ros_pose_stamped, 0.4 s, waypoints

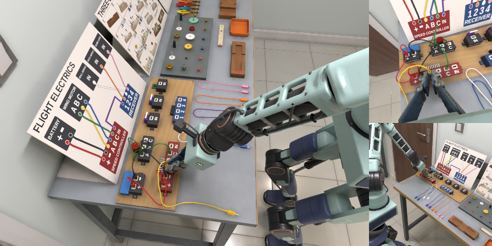R 566 139 56, 54 -1 -84, 0 -100 1, 8. Base. Camera 478 473 764, 8 -57 -82, -99 -13 -1
pose: {position: {x: 0.5656, y: 0.1394, z: 0.0562}, orientation: {x: 0.960, y: 0.000, z: 0.281, w: 0.004}}
gripper: {position: 0.0079}
base: {forward: 0.0000, left: 0.0000, turn_left: 0.000}

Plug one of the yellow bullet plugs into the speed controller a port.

pose: {position: {x: 0.5642, y: 0.1397, z: 0.0580}, orientation: {x: 0.960, y: 0.001, z: 0.280, w: 0.004}}
gripper: {position: 0.0229}
base: {forward: 0.0001, left: 0.0000, turn_left: 0.000}
